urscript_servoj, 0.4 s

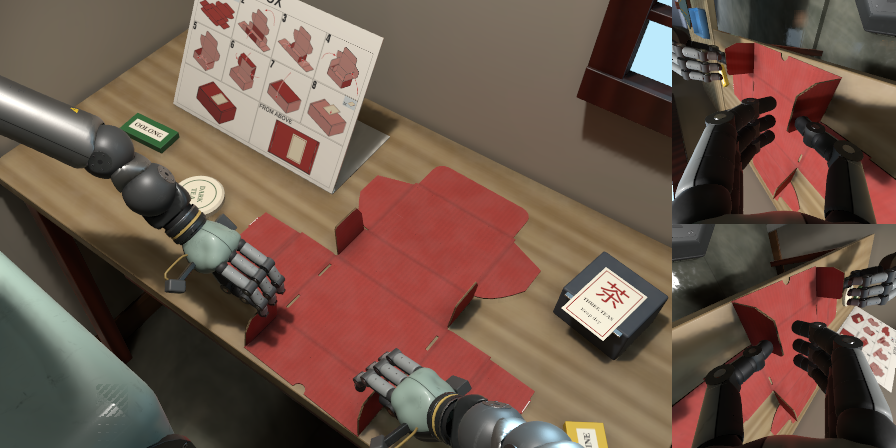R joints 78 61 -119 116 -15 6 53, 430 -112 87, 13 73 -67, 10 66 74, 23, tips 0 -22 146, 23 18 147, 0 18 147, -23 18 147. L joints 73 64 -114 116 -17 6 51, 430 119 88, 14 -74 -66, -11 65 -75, 22, tips 0 22 145, 23 -18 147, 0 -18 147, -23 -18 147. Torso joints 820. Base. Camera 66 -349 990, 47 41 -78, 65 -76 -1
servoj([1.3589, 1.0730, -2.0790, 2.0190, -0.2678, 0.1123, 0.9169]) # right
rq_move(210) # right
set_thumb([0.000, -0.022, 0.146]) # right
set_index([0.023, 0.018, 0.147]) # right
set_middle([0.000, 0.018, 0.147]) # right
set_ring([-0.023, 0.018, 0.147]) # right
servoj([1.2799, 1.1153, -1.9826, 2.0245, -0.3030, 0.1117, 0.8890]) # left
rq_move(210) # left
set_thumb([0.000, 0.022, 0.145]) # left
set_index([0.023, -0.018, 0.147]) # left
set_middle([0.000, -0.018, 0.147]) # left
set_ring([-0.023, -0.018, 0.147]) # left
set_torso([0.820])
set_base([0.000, 0.000, 0.0000])

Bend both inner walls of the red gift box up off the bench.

servoj([1.3936, 1.1520, -2.0900, 2.0098, -0.3047, 0.1922, 0.8788]) # right
rq_move(213) # right
set_thumb([0.000, -0.020, 0.145]) # right
servoj([1.3280, 1.1915, -2.0133, 2.0161, -0.3276, 0.1930, 0.8557]) # left
rq_move(215) # left
set_thumb([0.000, 0.020, 0.145]) # left
set_base([0.000, 0.000, -0.0002])
